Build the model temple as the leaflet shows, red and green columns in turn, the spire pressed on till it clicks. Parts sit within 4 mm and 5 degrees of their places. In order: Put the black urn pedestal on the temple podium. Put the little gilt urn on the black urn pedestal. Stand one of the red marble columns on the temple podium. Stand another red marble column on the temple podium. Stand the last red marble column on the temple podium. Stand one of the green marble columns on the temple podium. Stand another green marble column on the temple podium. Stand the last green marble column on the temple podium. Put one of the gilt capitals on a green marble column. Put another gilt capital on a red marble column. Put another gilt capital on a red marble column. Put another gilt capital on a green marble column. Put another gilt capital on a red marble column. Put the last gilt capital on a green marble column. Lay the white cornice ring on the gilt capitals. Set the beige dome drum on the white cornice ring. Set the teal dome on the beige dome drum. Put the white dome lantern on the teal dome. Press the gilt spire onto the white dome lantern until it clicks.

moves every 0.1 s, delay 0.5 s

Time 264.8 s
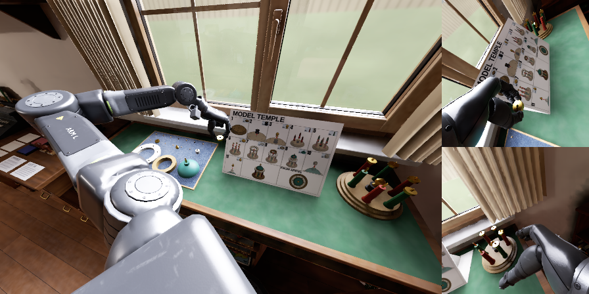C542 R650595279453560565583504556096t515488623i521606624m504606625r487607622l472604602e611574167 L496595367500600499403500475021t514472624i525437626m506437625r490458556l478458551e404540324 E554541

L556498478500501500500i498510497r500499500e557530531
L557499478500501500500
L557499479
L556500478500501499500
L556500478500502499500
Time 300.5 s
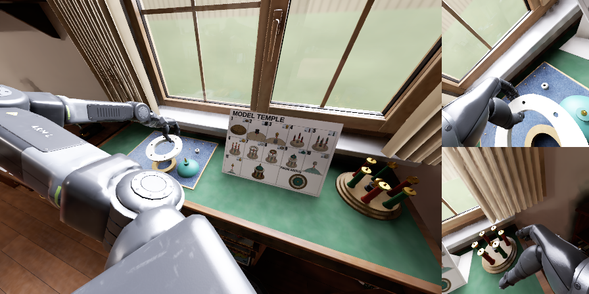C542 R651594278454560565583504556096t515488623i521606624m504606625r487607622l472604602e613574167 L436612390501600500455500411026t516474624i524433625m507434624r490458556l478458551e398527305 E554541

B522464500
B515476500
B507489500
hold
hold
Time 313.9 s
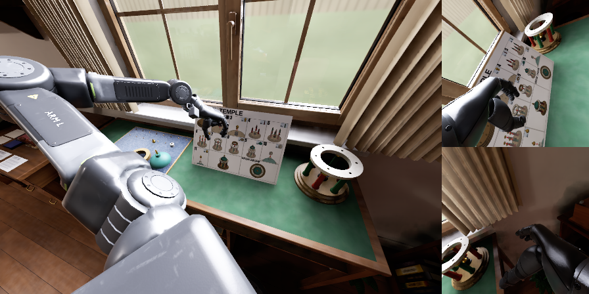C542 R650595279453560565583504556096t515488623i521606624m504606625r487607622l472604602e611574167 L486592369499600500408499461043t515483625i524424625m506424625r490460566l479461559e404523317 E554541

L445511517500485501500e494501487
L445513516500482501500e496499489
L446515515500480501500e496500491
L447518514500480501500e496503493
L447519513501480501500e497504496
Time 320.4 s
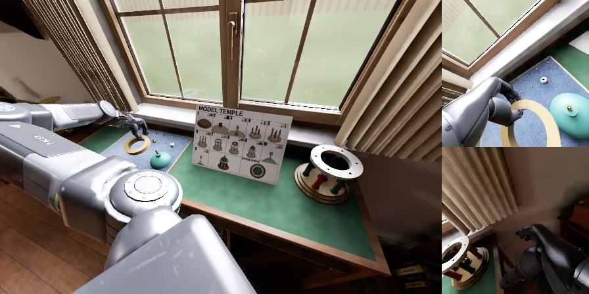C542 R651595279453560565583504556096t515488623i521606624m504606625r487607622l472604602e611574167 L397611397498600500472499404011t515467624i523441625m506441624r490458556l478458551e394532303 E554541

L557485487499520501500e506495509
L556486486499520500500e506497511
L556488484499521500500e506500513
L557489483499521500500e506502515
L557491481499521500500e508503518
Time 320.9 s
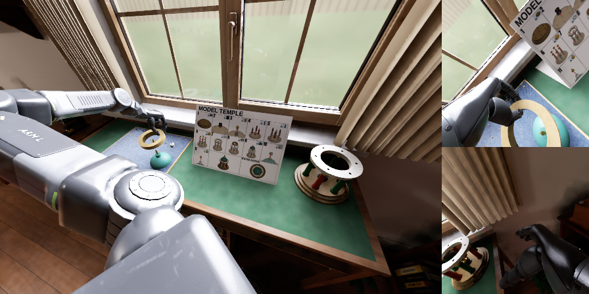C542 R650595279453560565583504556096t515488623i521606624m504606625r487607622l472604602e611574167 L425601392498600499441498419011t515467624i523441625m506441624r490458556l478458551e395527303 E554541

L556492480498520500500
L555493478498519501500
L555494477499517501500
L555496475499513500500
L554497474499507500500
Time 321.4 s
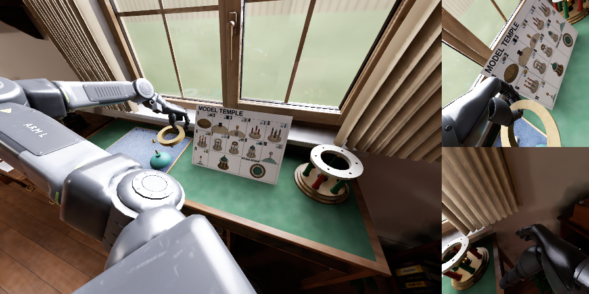C542 R650595279453560565583504556096t515488623i521606624m504606625r487607622l472604602e611574167 L453595384496600500416497446011t515467624i523441625m506441624r490458556l478458551e398525308 E554541

L554498473499504500500
L554498473500503501500
L555498472
L554498473500502500500
L551499474499503500500
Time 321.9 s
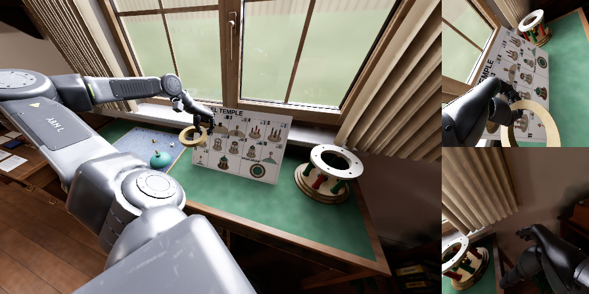C542 R650595279453560565583504556096t515488623i521606624m504606625r487607622l472604602e611574167 L481593373495600499404495474011t515467624i523441625m506441624r490458556l478458551e403528319 E554541

L546499477499503500500
L543499479500502500500e544581534
L546498480500502500500e560585529
L553497479500502501500e574571524
L557497480500502501500e578547517
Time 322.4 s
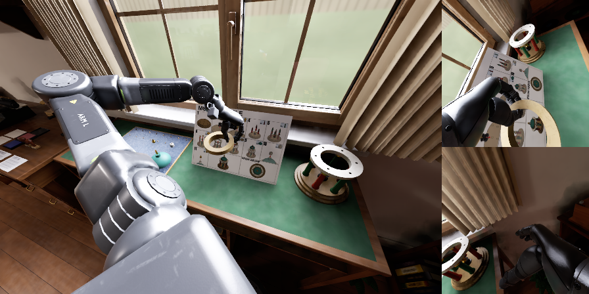C542 R650595279453560565583504556096t515488623i521606624m504606625r487607622l472604602e611574167 L508592360494600499402493480011t515467624i523441625m506441624r490458556l478458551e414534334 E554541

L559497480501503501500t500481493i500507498m500506498r500499499
L558498483500504501500
L557498487500503501500
L558498490500503501500
L559498493500503500500
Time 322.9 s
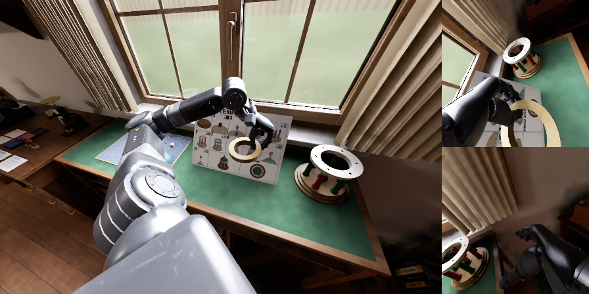C542 R650595279453560565583504556096t515488623i521606624m504606625r487607622l472604602e611574167 L532593349493600497402493484011t515467624i523441625m506441624r490458556l478458551e439571349 E554541

L559499497500503500500
L559499500500503500500
L559498502500503500500t502481493m499508497
L558499502500503500500
L555500503
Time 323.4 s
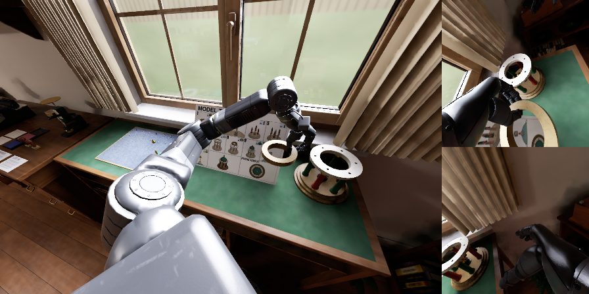C542 R650595279453560565583504556096t515488623i521606624m504606625r487607622l472604602e610574167 L562592342491600497401491489011t514467624i524441625m506440625r490457555l478458551e475580352 E554541

L551502503500502499500
L542504504
L533506503501501499500
L522511503
L514514503
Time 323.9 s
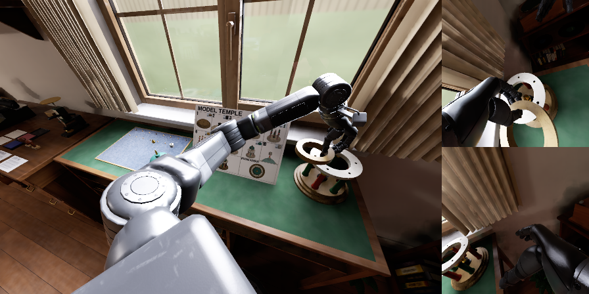C542 R650595278453560565583504556096t515488623i521606624m504606625r487607622l472604602e610574167 L592592342489599497401489494011t514467624i524441625m506440625r490457555l478458551e503576344 E554541

L505511503500500500500
L500504502
hold
hold
hold
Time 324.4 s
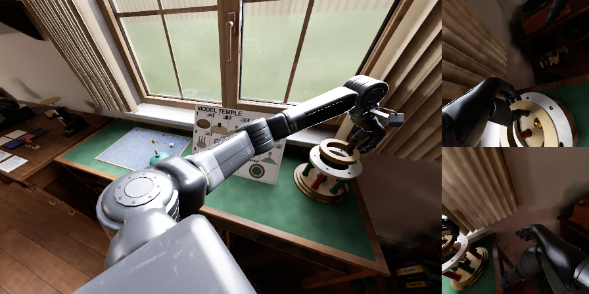C542 R650595278453560565583504556096t515488623i521606624m504606625r487607622l472604602e610574167 L612595342489599498401489496011t514467624i524441625m506440625r490457555l478458551e520569334 E554541

Lt503481494
L497498500
hold
hold
L498499501
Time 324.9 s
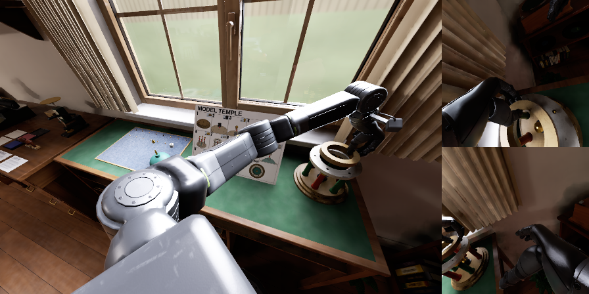C542 R650595278453560565583504556096t515488623i521606624m504606625r487607622l472604602e610574167 L614599343489599498401489496011t514467624i524441625m506440625r490457555l478458551e522570333 E554541

hold
hold
hold
hold
hold
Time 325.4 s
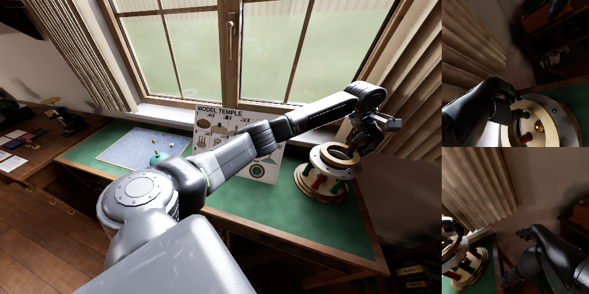C542 R650595278453560565583504556096t515488623i521606624m504606625r487607622l472604602e610574167 L614599343489599498401489496011t515467625i524441625m506441625r490457555l478458551e521570333 E554541

L498501498501500501500
L498504496503500502500
L498506497
L498505499
L498505500
L499505500
L499503500
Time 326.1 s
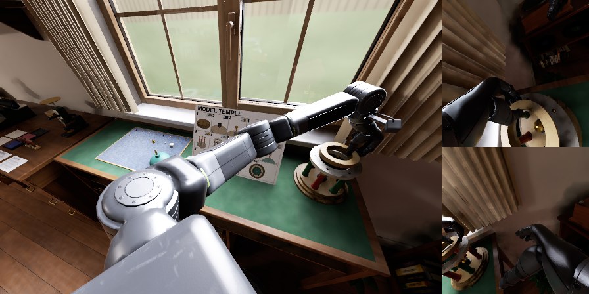C542 R650595278453560565583504556096t515488623i521606624m504606625r487607622l472604602e610574167 L613600343488599499401488496011t515467625i524441625m506441625r490457555l478458551e521570333 E554541

hold
hold
hold
hold
hold
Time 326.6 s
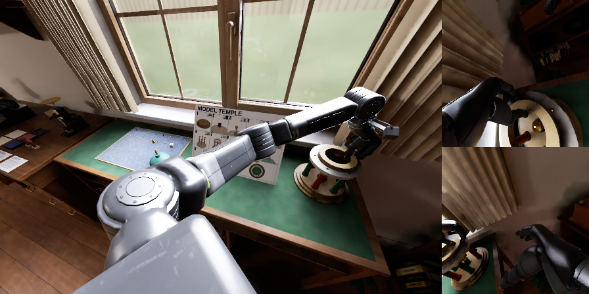C542 R650595278453560565583504556096t515488623i521606624m504606625r487607622l472604602e610574167 L614603342487599500401487496011t515467625i524441625m506441625r490457555l478458551e521572333 E554541

hold
Lt501490497i499504499m500504499
Lt501500500i500501500m500501500
Lt500501500i500499500m500499500
L498499500t500501500i500498500m500498500
Lt500501500i500497500m500497500
L498497500t500502500i500496500m500497500
L497487500t500508499i500490500m500492500r500502504l500501503
L494475500t500512499i500484500m500487500r500501503
L480466499t500512499m500487500r500502507l501502506
L464467499r500501504
L449477499500498499500l500500503e461507528
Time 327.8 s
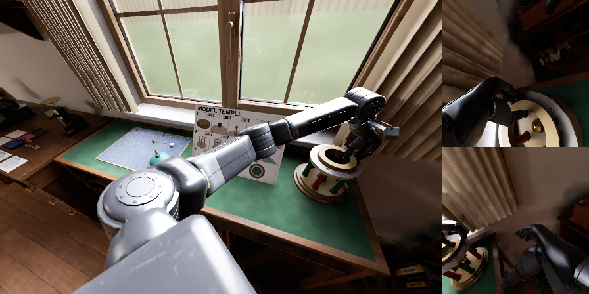C542 R650595278453560565583504556096t515488623i521606624m504606625r487607622l472604602e610574167 L613603342487599500401487496016t516470625i524440625m506438625r490457555l478458551e521572333 E554541

L442487499500497498500r500500502l500500502
L437496498500497499500l500500502
L438498498499497499500r500500502
L438500499499496499500r500500502
L438500501499496499500l500500501
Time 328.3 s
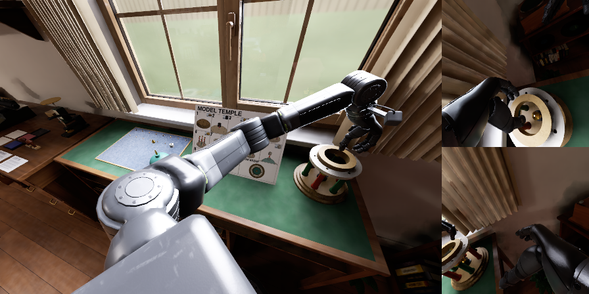C542 R650595279453560565583504556096t515488623i521606624m504606625r487607622l472604602e610574167 L604591342488599501401488496045t515483624i524423625m506423625r490459562l479461557e516570338 E554541

L438500503500497499500r500500502
L438500506500497499500
L439501508499497499500
L439501511499497499500
L440501514499496498500
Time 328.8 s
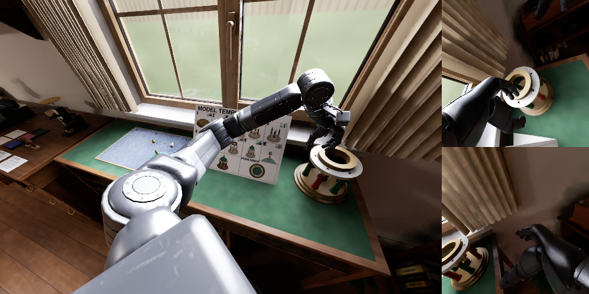C542 R650595278453560565583504556096t515488623i521606624m504606625r487607622l472604602e610574167 L574589341492600500401492489046t515484624i524423625m506423625r490459565l479461559e491577349 E554541

L442501516500496498500
L449501516500497499500
L458500514500498499500
L464500513
L461500515500498499500e450412467
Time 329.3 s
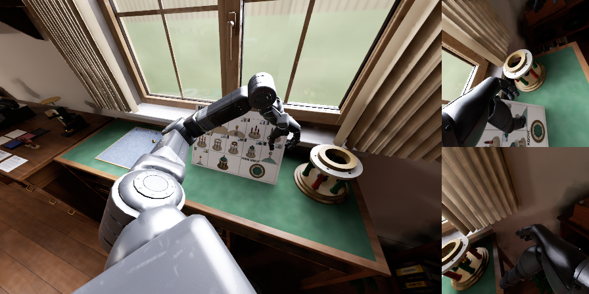C542 R650595278453560565583504556096t515488623i521606624m504606625r487607622l472604602e610574167 L544589345495600500401495484046t515484624i524423625m506423625r490459566l478461560e459578352 E554541

L458500518500497499500e461419461
L452500523500496498500
L448501525500495498500
L447501526500491498500
L446501526500486499500
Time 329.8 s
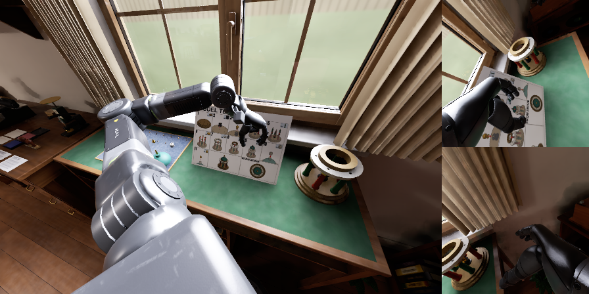C542 R650595279453560565583504556096t515488623i521606624m504606625r487607622l472604602e611574167 L522590353497600500402497480046t515484624i524423625m506423625r490459566l478461560e424555344 E554541

L447502525500482500500
L446502526500479501500
L447502524500479501500
L447503522500480501500
L447505520500480500500
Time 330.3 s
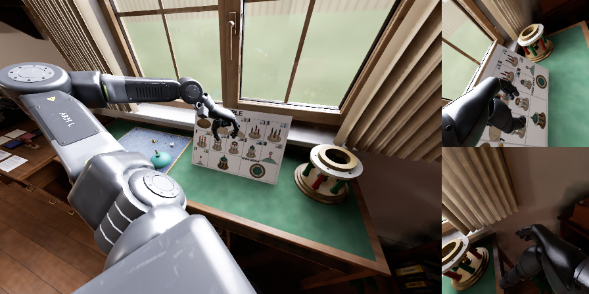C542 R650595279453560565583504556096t515488623i521606624m504606625r487607622l472604602e611574167 L497591365501600500405500469046t515484624i524423625m506423625r490459566l478461560e408527325 E554541

L445508518500479501500
L445510515500479501500
L445512511500480501500
L445515506501480501500e499490486
L446519501501480501500e502488488
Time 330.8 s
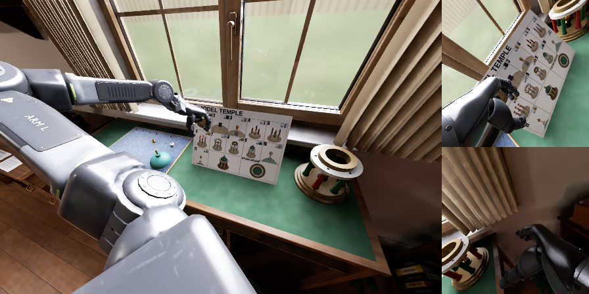C542 R650595279453560565583504556096t515488623i521606624m504606625r487607622l472604602e611574167 L469593378500600500422500438046t515484624i524423625m506423625r490459566l478461560e401520310 E554541

L447522496500479501500
L449525493500479500500
L452526492500482500500
L457529492500487501500
L467528493500493501500
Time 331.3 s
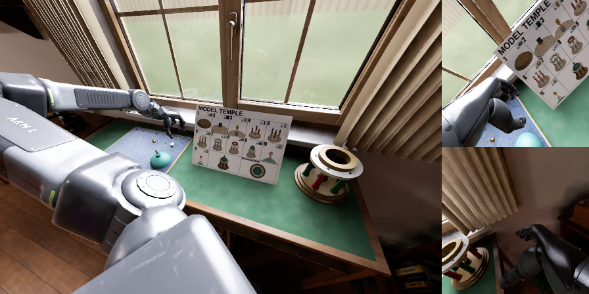C542 R650595279453560565583504556096t515488623i521606624m504606625r487607622l472604602e611574167 L441600384500600500449500414046t515484624i524423625m506423625r490459566l478461560e399518301 E554541

L480525496500497501500
L491518498
L497508499
hold
hold
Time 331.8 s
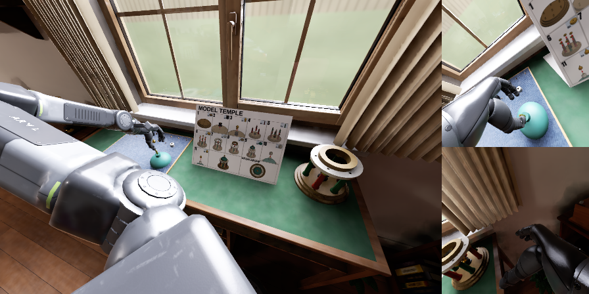C542 R650595279453560565583504556096t515488623i521606624m504606625r487607622l472604602e611574167 L416613381500600500477500403046t515484624i524423625m506423625r490459566l478461560e398516298 E554541

hold
hold
L503499500
L504499500
hold
